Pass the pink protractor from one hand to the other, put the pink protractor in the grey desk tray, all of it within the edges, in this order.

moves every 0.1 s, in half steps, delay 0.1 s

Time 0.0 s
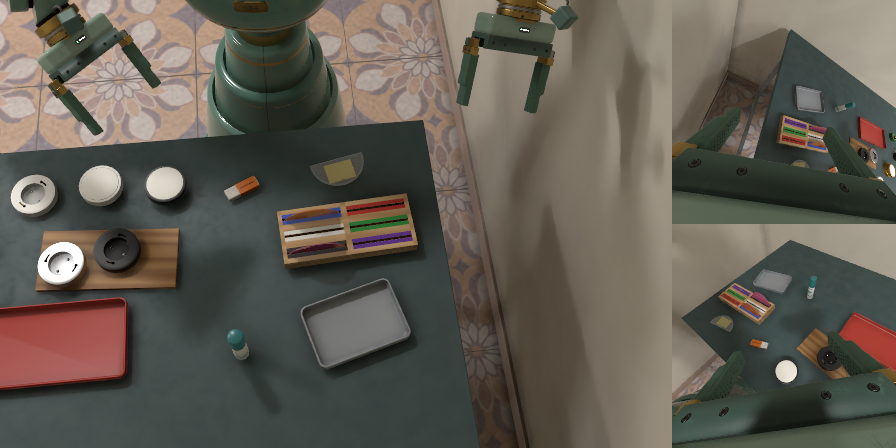C566 R426737405556565448441487420110e339717476 L564734404484567428407465488110e592727507

hold
L501498498
L503496492496498502500
L506490482492494504500
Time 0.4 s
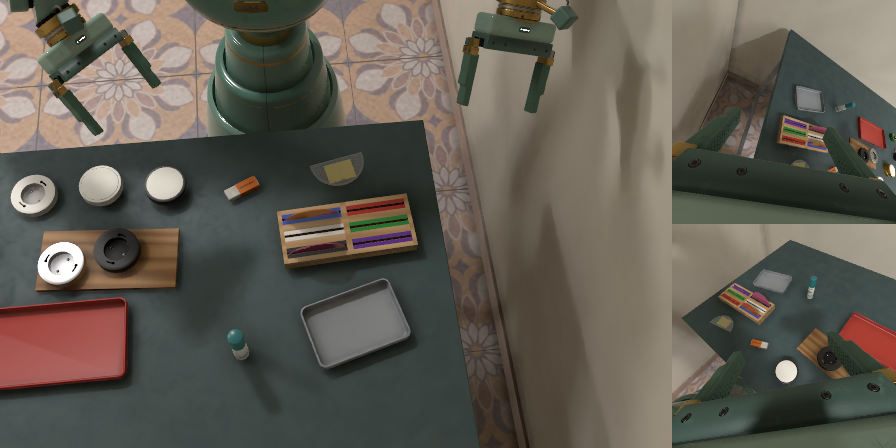C566 R426737405556565448441487420110e339717476 L564734404484567428407465488110e592727506

L509484470488490506500e500504490
L513478458483486510500e503502485
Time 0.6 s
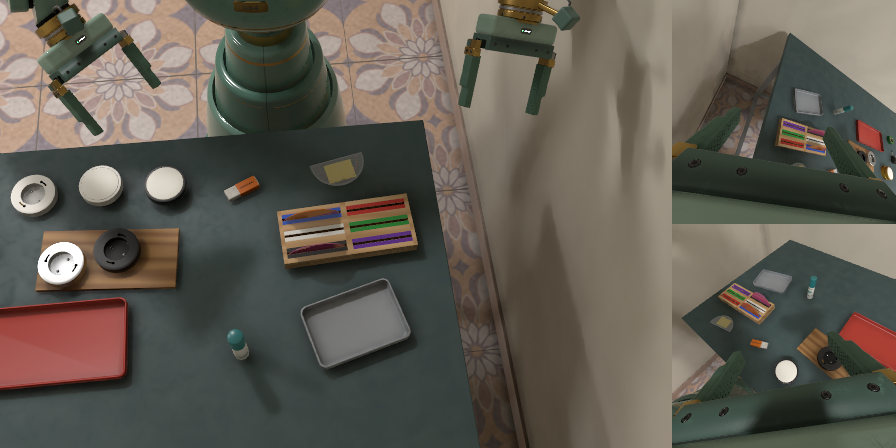C566 R426738405556565448441487420110e339717476 L564733402484565426408463487110e592728506

L517470448476484513500e500506483
L521462439471482513500e497510476
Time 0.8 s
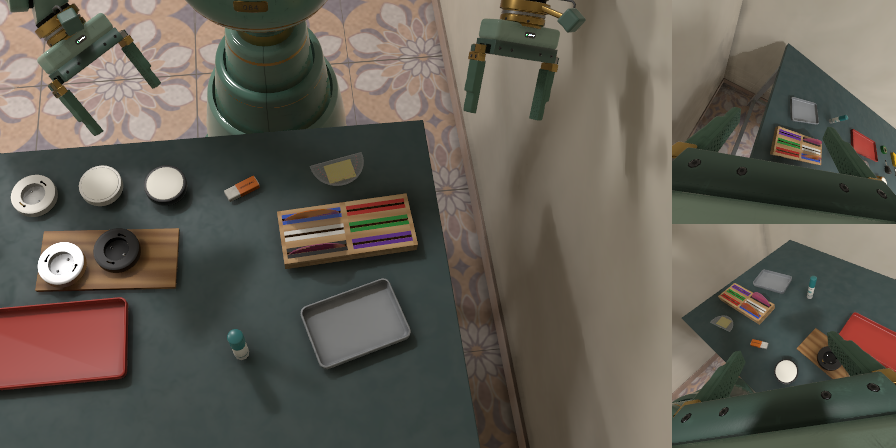C566 R426738405555565448441487420110e339717476 L565731398486560421410459485110e592728504

L524450431465482514500e497510470
L525442427460482515500e496512468
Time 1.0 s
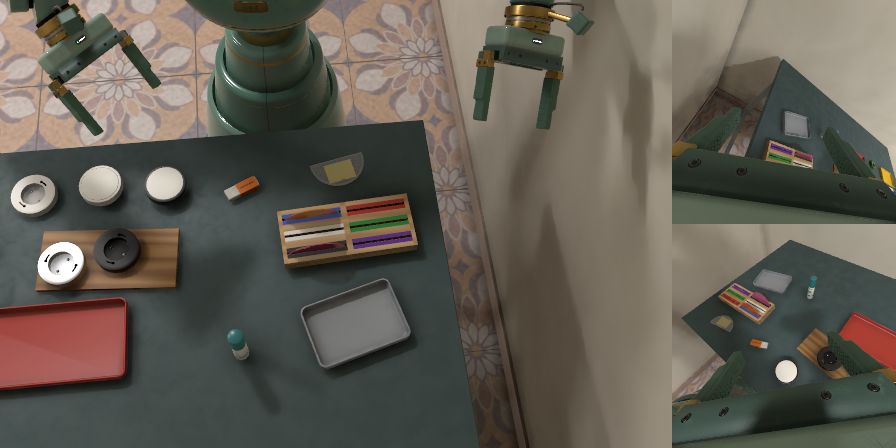C566 R426737405555565448441487420110e339717476 L568727392488552415413453484110e592729502

L525432424454484516500e495510462
L522424425451488514500e495510459
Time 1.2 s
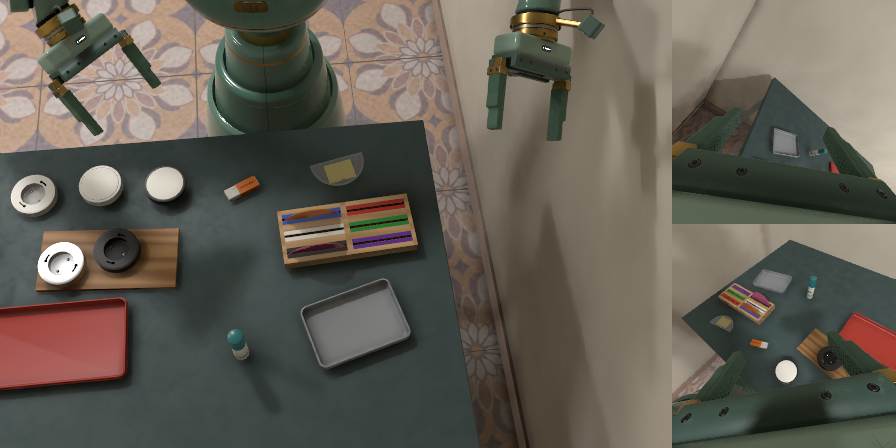C566 R426737405555565448441487420110e339717476 L570721384491539408417446485110e592730498

L515414427446492513500e494508454
L505408435443498511500e493508451
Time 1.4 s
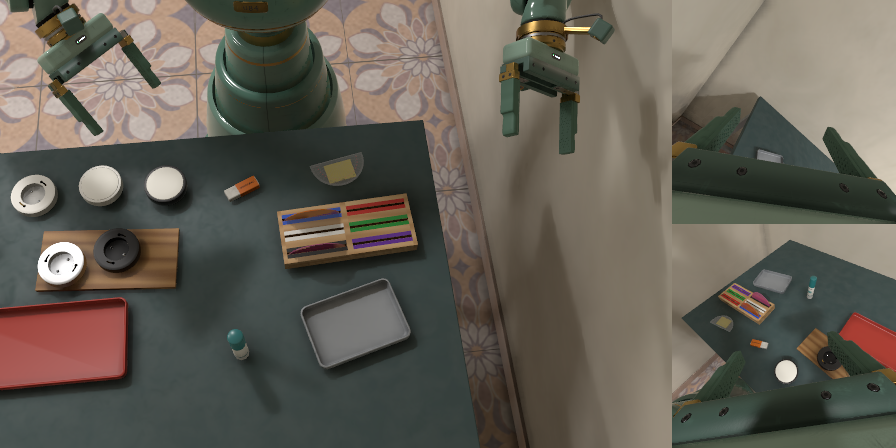C566 R426737405555565448441487420110e339717476 L572714376494523403421440491110e592730494

L491404444442506505500e493506451
L475406453443514501500e493502448
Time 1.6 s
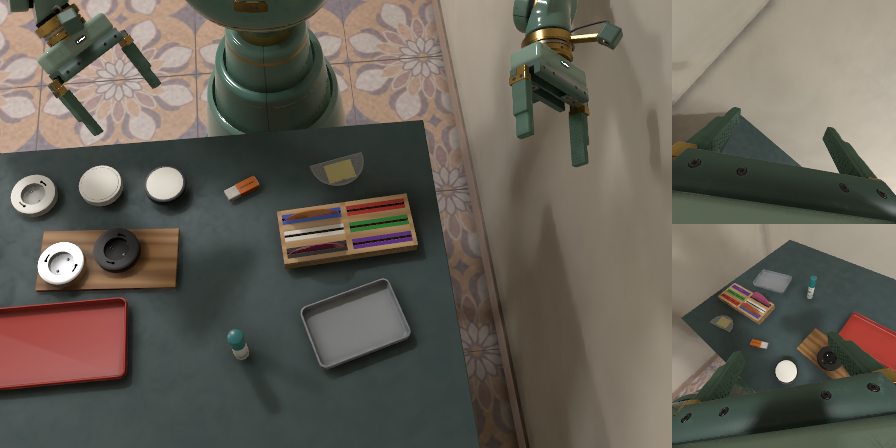C566 R426738405555565448441487420110e339717476 L573704369494503400424435502110e591731488

L455410463445524495500e494496447
L435422473448532490500e495494445
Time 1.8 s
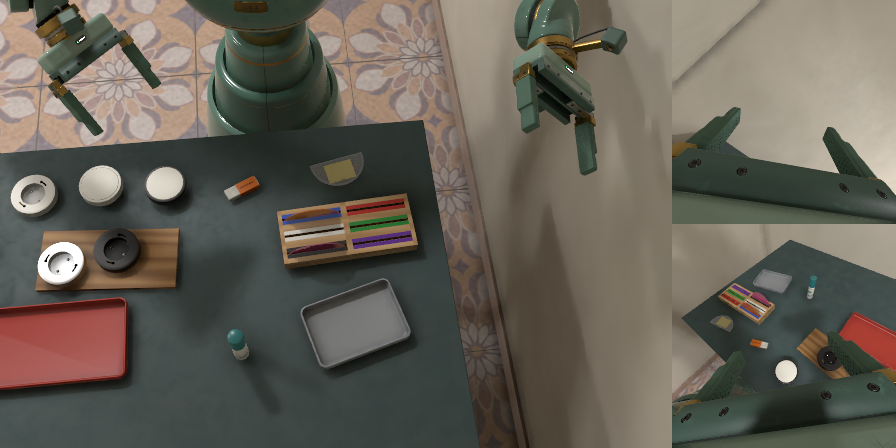C566 R426737405555565448441487420110e339717476 L571695363490483402425437518110e591730483

L420438485456540483500e495490445
L403460492466550476500e495484445
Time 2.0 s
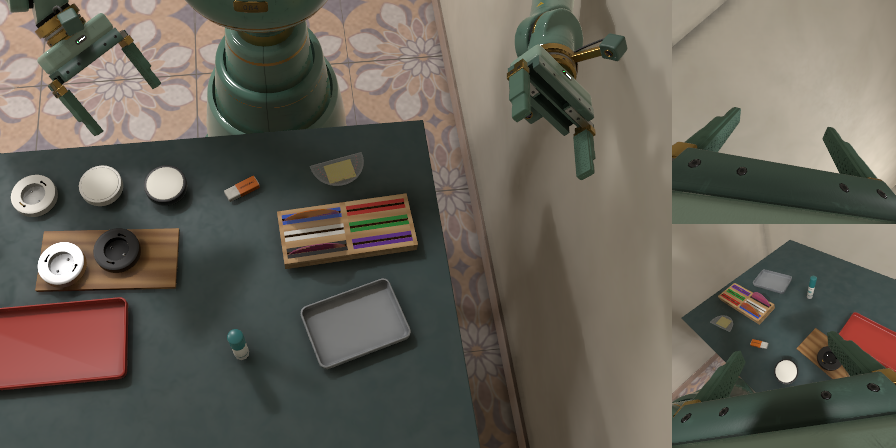C566 R426738405555565448441487420110e339717476 L565686360480466408426444537110e590730477

L397480500474554471500e495478445
L392510506486556465500e497476449
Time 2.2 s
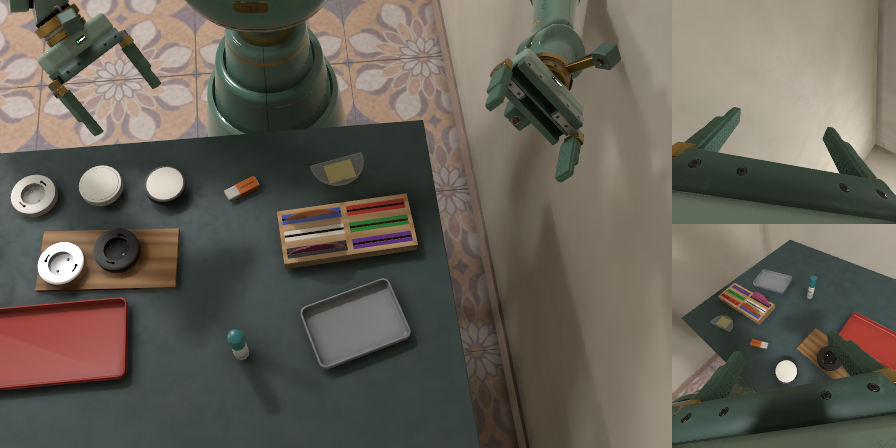C566 R426737405555565448441487420110e339717476 L556681359462456418429457556110e590728471

L399536511496558460500e499472450
L411560515509556457500e499468453
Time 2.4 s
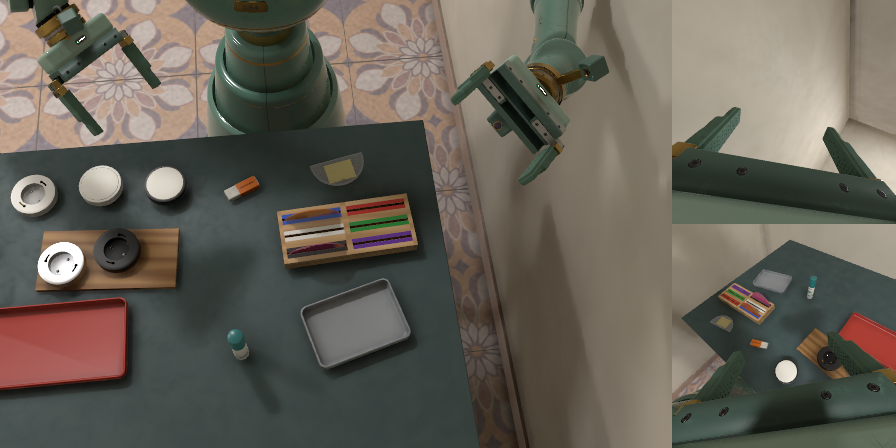C566 R426738405555565448441487420110e339717476 L544682360442457431438469571110e589726466

L427576516519552452500e499466457
L447588519528546451500e499464460
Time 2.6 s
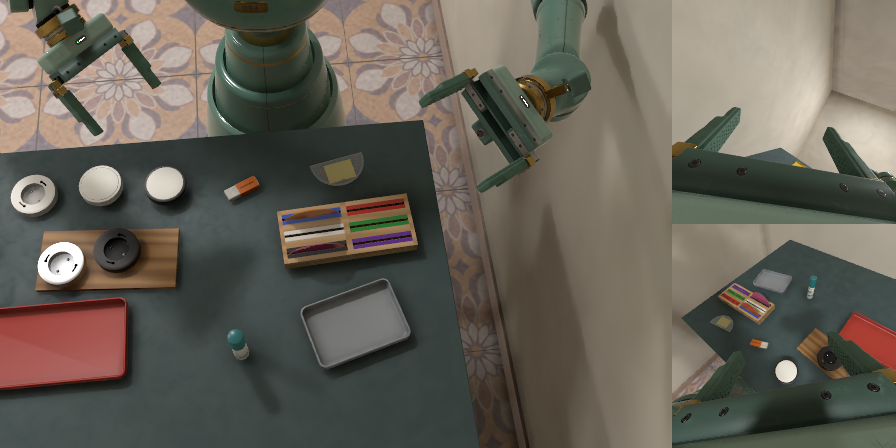C566 R426738405555565448441487420110e339717476 L535688361424468444449476583110e589723461

L469594519535540451500e500464463
L490596520542534451500e500464466
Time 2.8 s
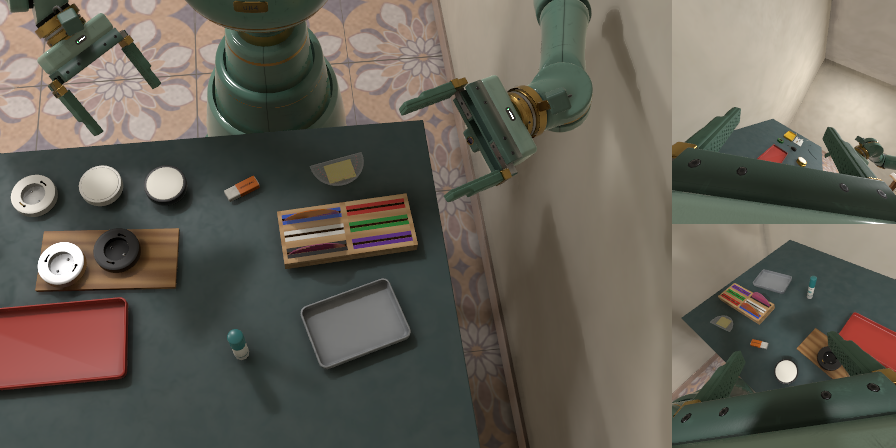C566 R426737405555565448441487420110e339717476 L529696363411487456459477588110e588720457

L508590520545526454500e499464470
L522580521546518457500e499466474
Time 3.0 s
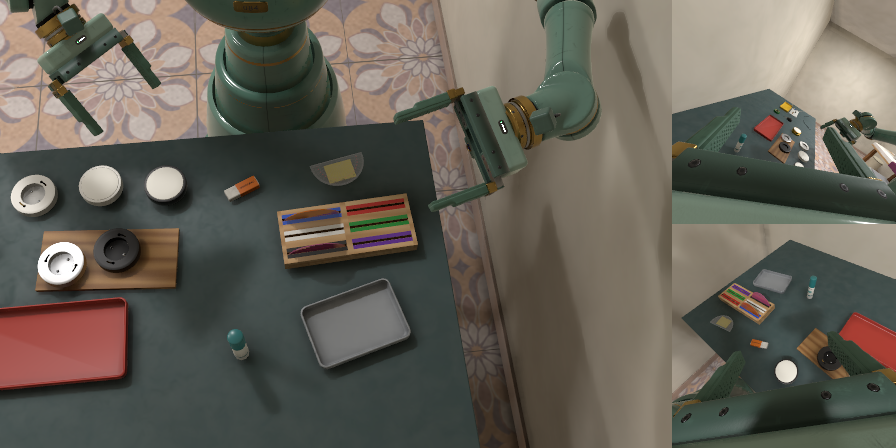C566 R426738405555565448441487420110e339717476 L527707365406508467466470589110e588717453

L529566521544512460500e499468477
L535556520540506465500e500472480
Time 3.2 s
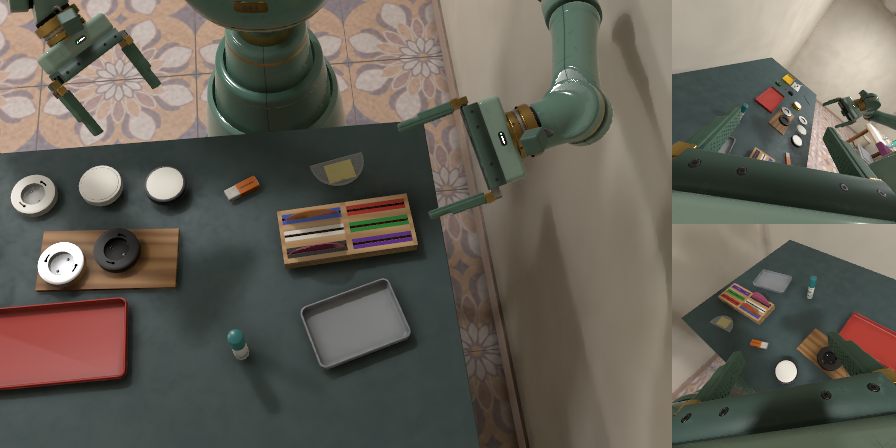C566 R426737405555565448441487420110e339717476 L529715367407528476467461586110e588713451

L537544517538502468500e499476484
L534534517531500473500e499478487
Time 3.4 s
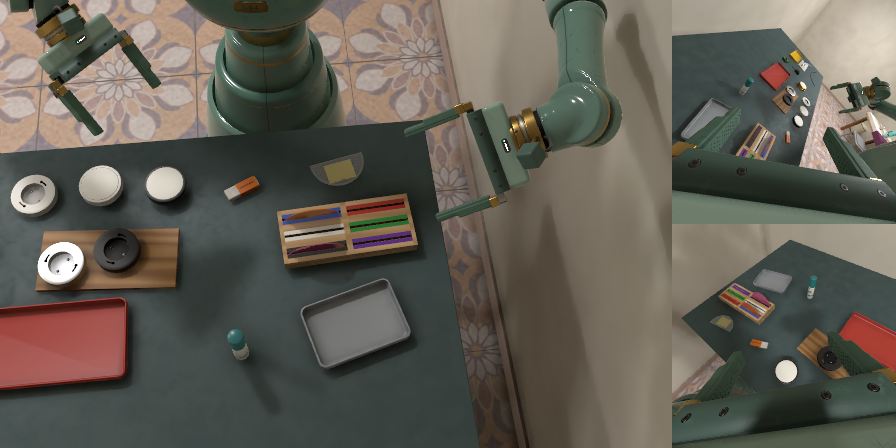C566 R426738405556565448441487420110e339717476 L533722369411542484463454581110e588710449

L530524514525498479500e500482490
L525516510520498485500e499486492
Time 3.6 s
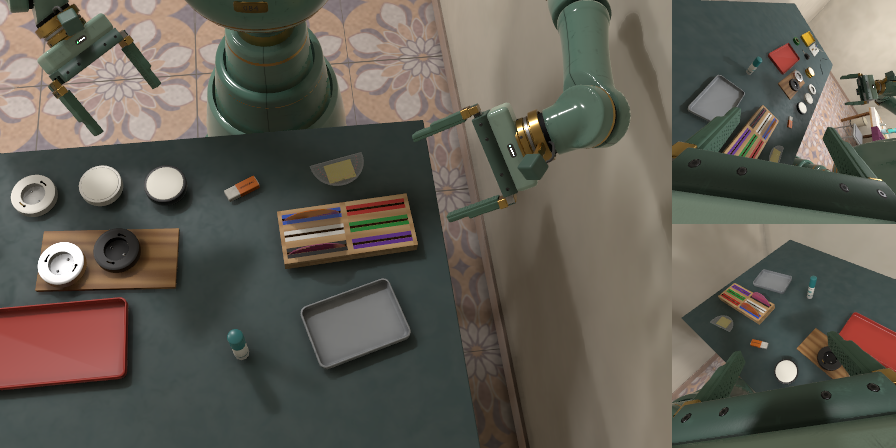C566 R426738405555565448441487420110e339717476 L537726370416553489458448575110e588708448

L517510507515498489500e499492494
L508506503
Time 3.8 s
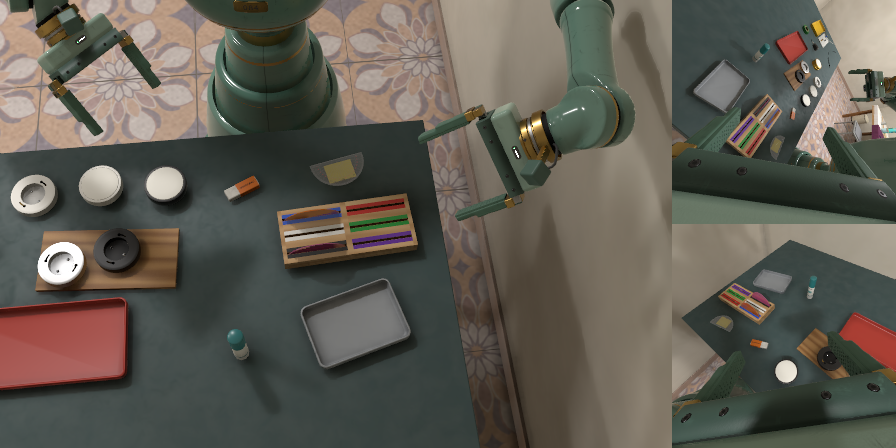C566 R426738405555565448441487420110e339717476 L540727371419558493454445570110e588707447

hold
hold
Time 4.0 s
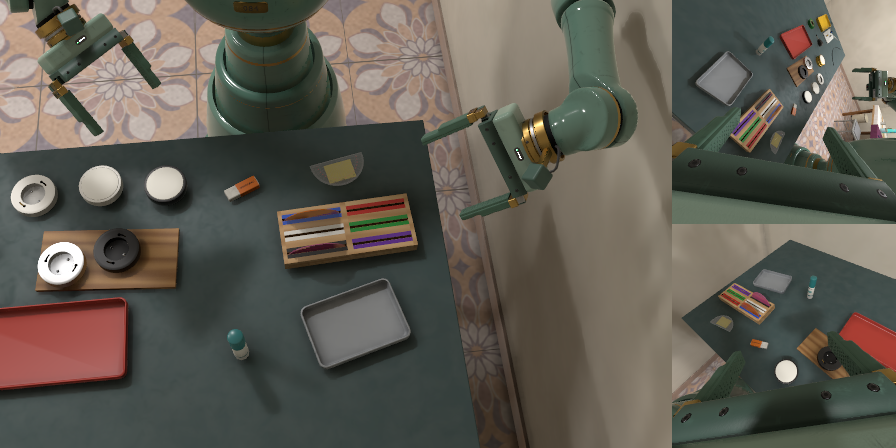C566 R426738405556565448441487420110e339718476 L541728371421560494452444568110e588706446

hold
hold
R520510485500492503460
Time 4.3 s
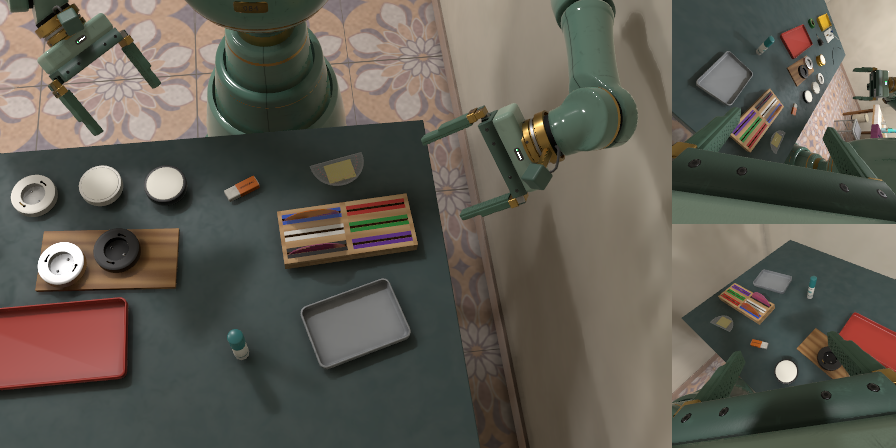C566 R426737405556565448441487420110e339717476 L541728371421560494453444568110e588706446

R543522471504484505460
R563532457505478506460
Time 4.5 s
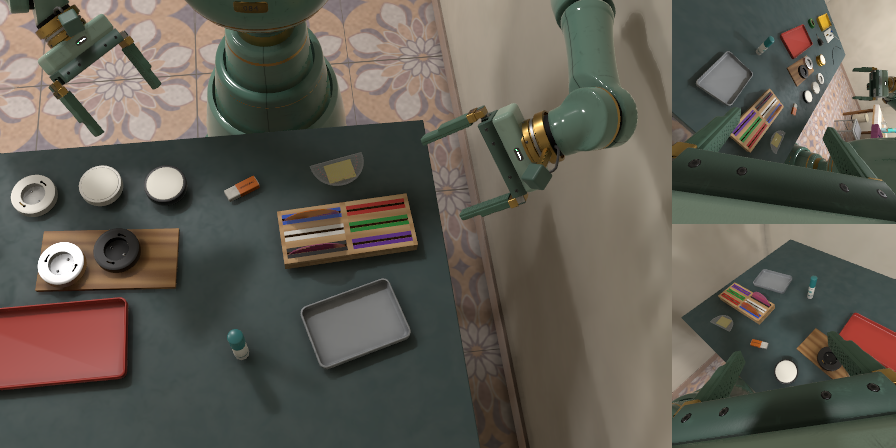C566 R427738404556565449443486419108e340719474 L540728372421561494453444568110e588706446

R570538450504474508461
R577542447504472508500
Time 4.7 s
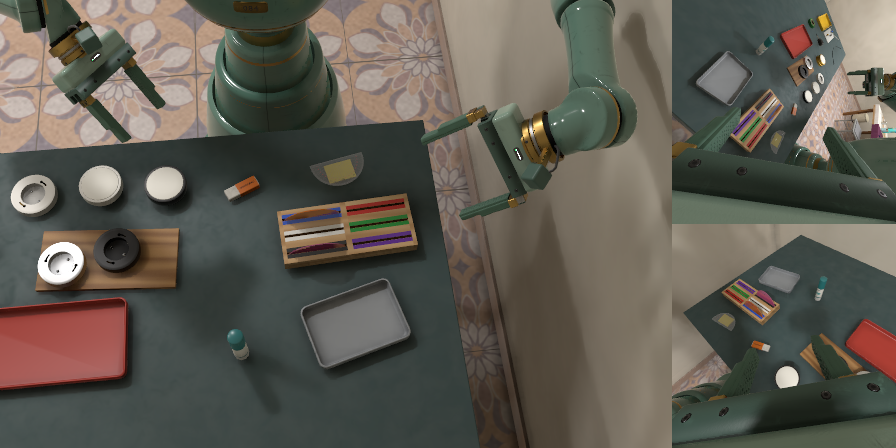C566 R434742400558568455449487415068e346723466 L541728371421561494453444568110e588706446

R580544447506470509500 L500498503
R581548445505470511500
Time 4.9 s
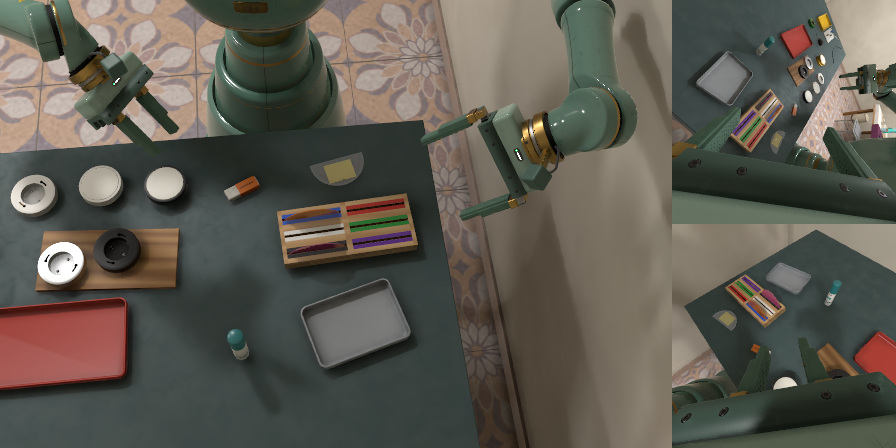C566 R442746394561570462459487410038e353727457 L541728371421561494453444568110e588706446

R581550445505470511500
R582552448505470511500
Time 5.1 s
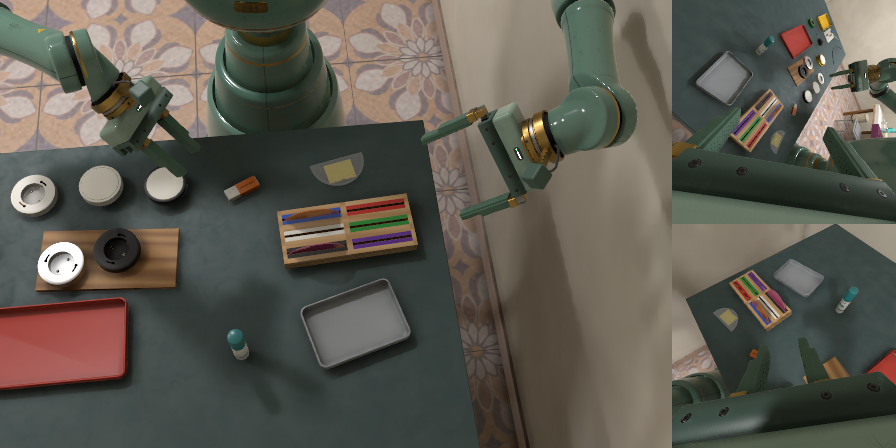C566 R450751388562573471470488405038e361728448 L541728372421561494453444568110e588706446

R580552449506470509500
R579556451506470509500
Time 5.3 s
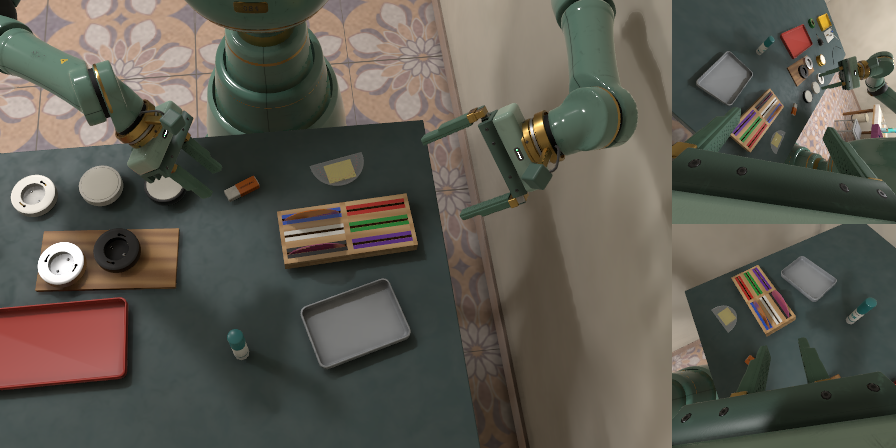C566 R459757382562576479481489402038e371728440 L541728372421561494453444568110e588706446

R579558455503470510500
R573558464503472510500
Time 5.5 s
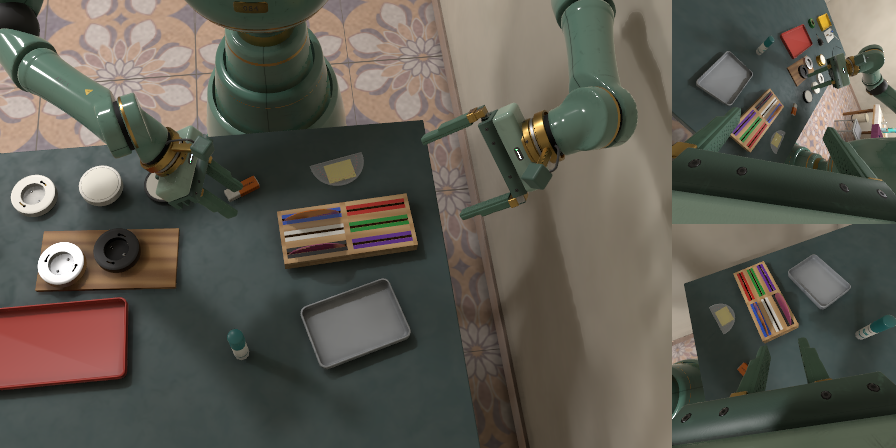C566 R467763377561578488493491401038e382726433 L541728372421561494452444568110e588706446

R564558472504476508500
R550554484503480507500
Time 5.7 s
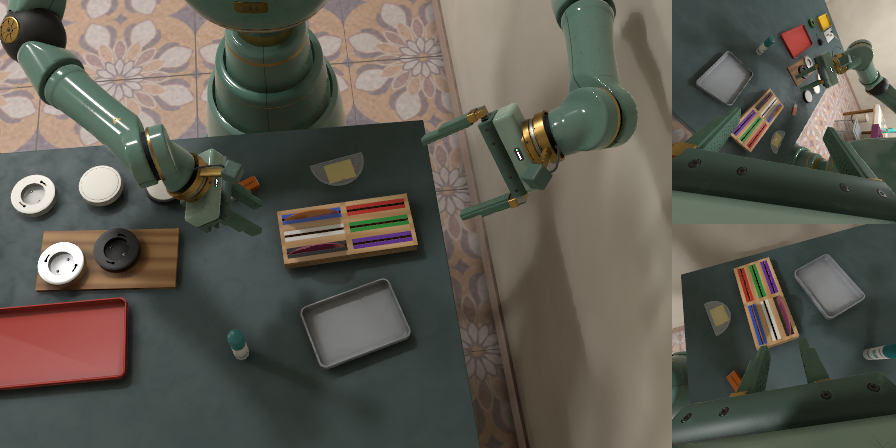C566 R475769373559581496504492400038e393724428 L541728372421561494453444568110e588706446

R539546494501484506500
R521528498500492503500
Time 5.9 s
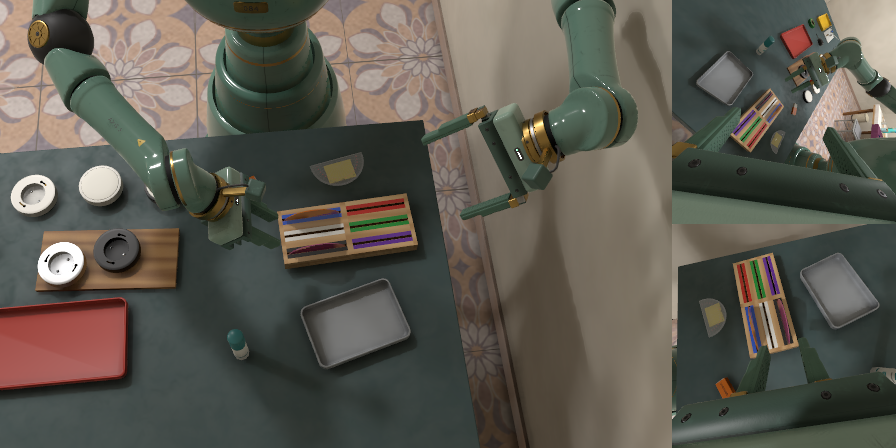C566 R481775371557582502512494401038e404722426 L541728372421561494453444568110e588706446

hold
hold
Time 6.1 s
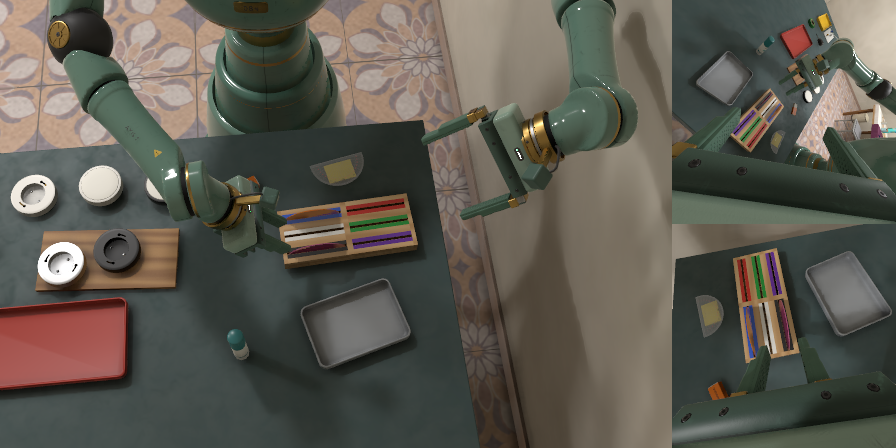C566 R484778371556583505516495401038e410721425 L541728372421560494453444568110e588706446

hold
hold
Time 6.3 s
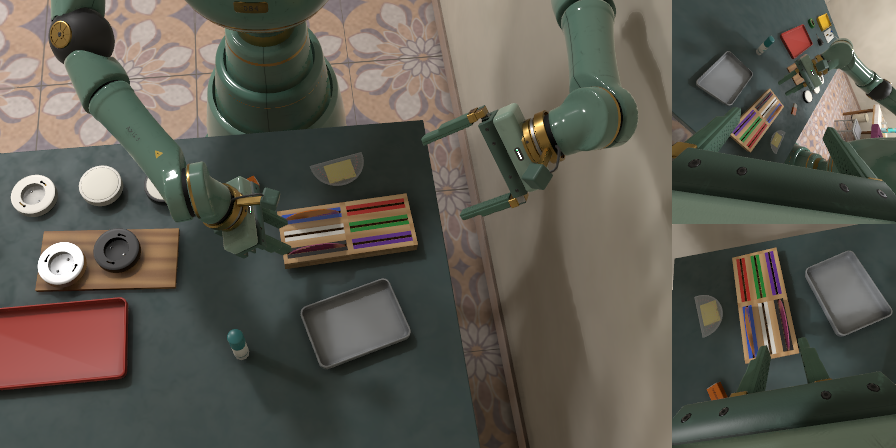C566 R483778370556583505516495401038e410722425 L541728372421560494453444568110e588706446

hold
R500496500 L499498502
Re494514498 L499496502e503508500
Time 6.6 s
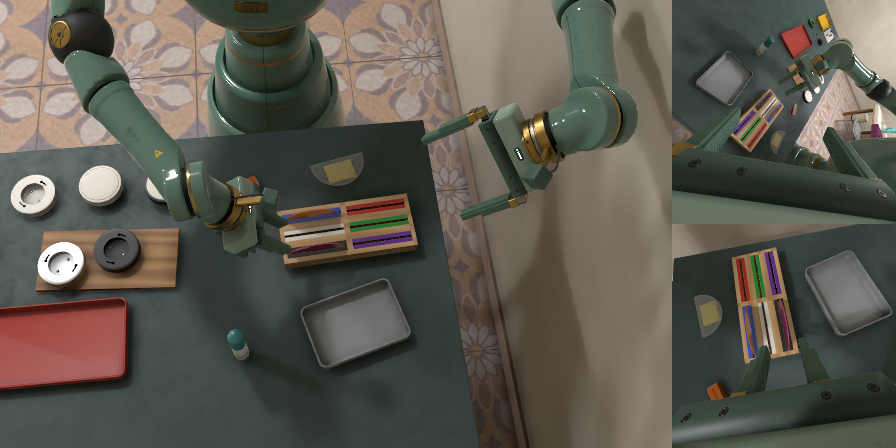C566 R484778370556583504516495401038e410722425 L541728372421560494453444568110e588706446

Re486524492 Le505516496
R499500502e481530489 Le506522495
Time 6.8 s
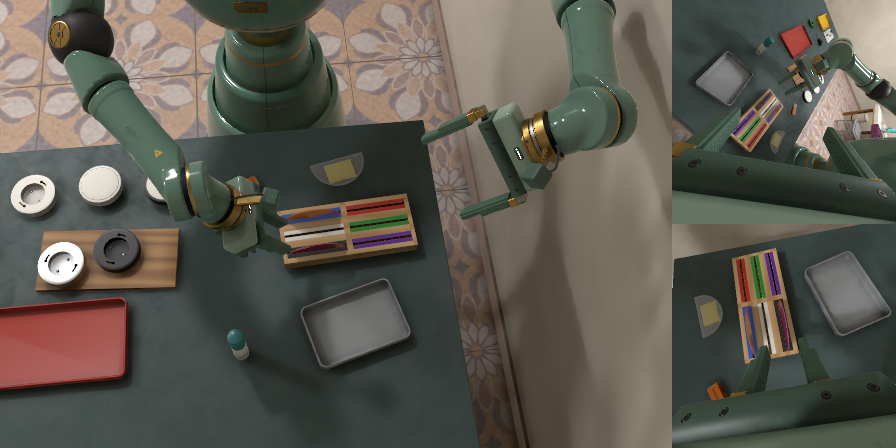C566 R484778370556583504516495401038e410722425 L541728372421560494453444568110e588707446

Re480528486 Le506522495
Re480528486 Le507524493
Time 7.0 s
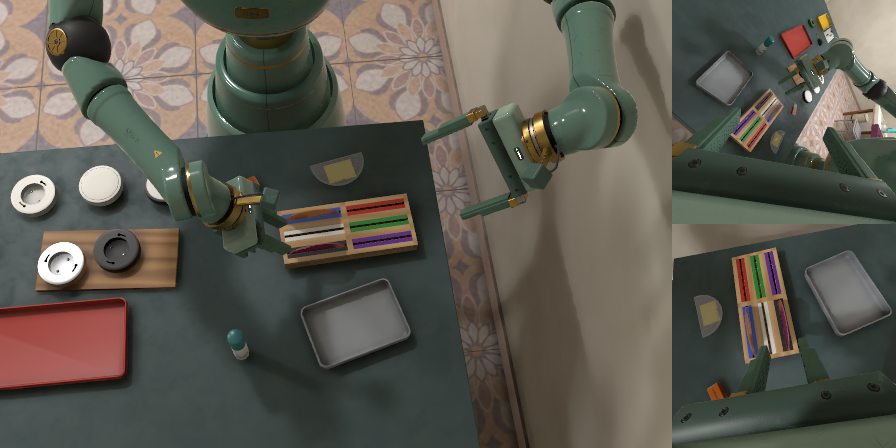C566 R484778370556583504515495401038e408726424 L541728372421561494453444568110e589709446

Re483528486 L499498502e506524492
R500500500e487524488 L499498502500500500500e505520493
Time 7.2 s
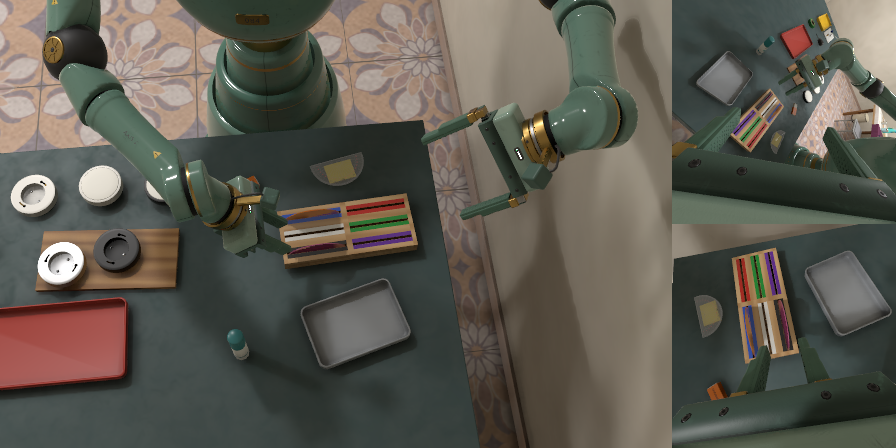C566 R483778370556583504515495401038e405729423 L541728372421561494452444568110e589712445

Re491518491 L500500500e503516495
R500500503 Le502510497
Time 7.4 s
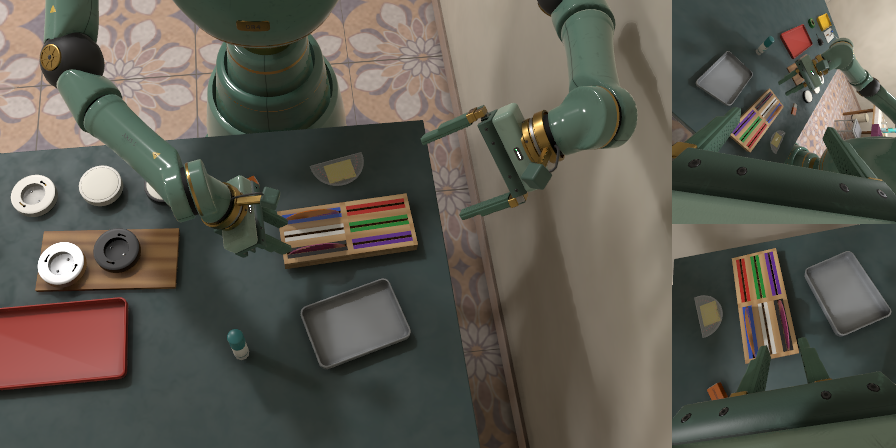C566 R484778370556583504515495401038e404731422 L541728372421561494452444568110e590714445

hold
hold
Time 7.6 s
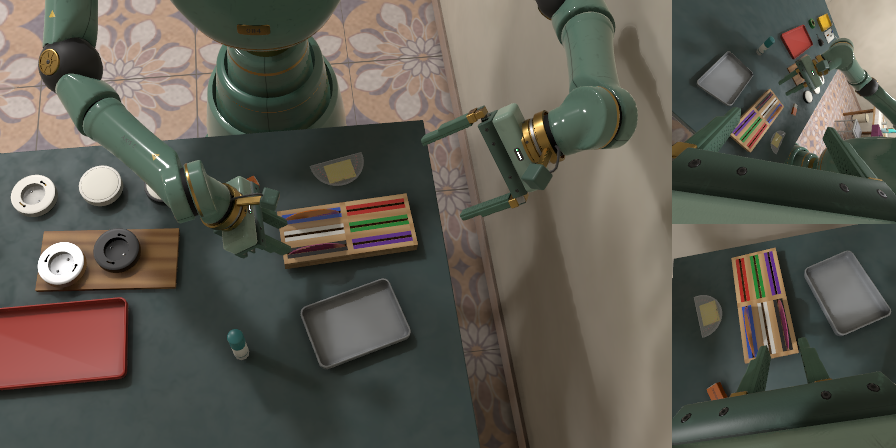C566 R484778370556583504515495401038e403733421 L541728371421561494452444568110e590715444

R500500500
hold
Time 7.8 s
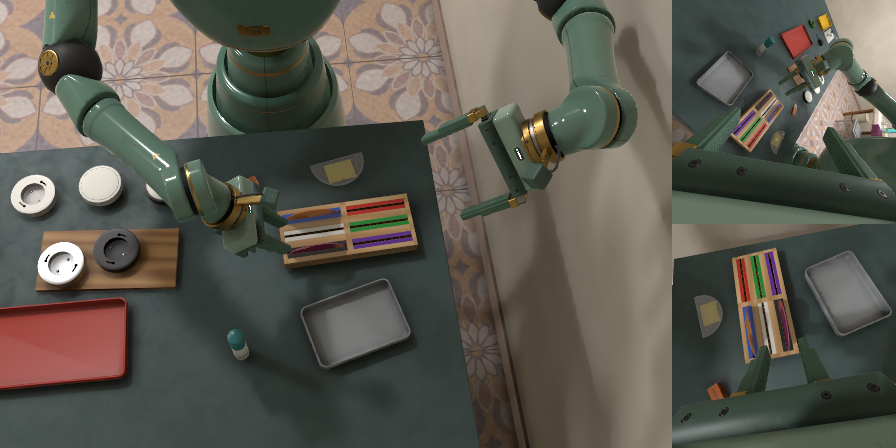C566 R484778370556583504515495401038e403733421 L541728372421561494452444568110e590715444

hold
R510516503
